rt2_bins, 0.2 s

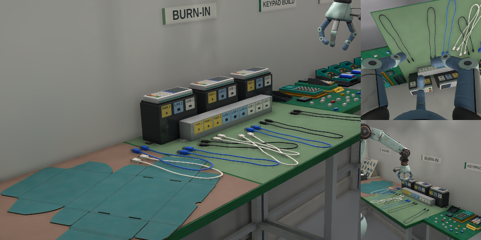R 430 -33 1093, 13 12 -98, 62 77 17, 53, tips 0 -42 144, 26 15 133, -26 15 133. Base. Camera -421 1541 1338, 70 -66 -27, -70 -71 -6

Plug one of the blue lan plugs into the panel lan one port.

0 133 142 132 132 124 101 196 128 135 123 122 125 128 134 125 128 128 128 128
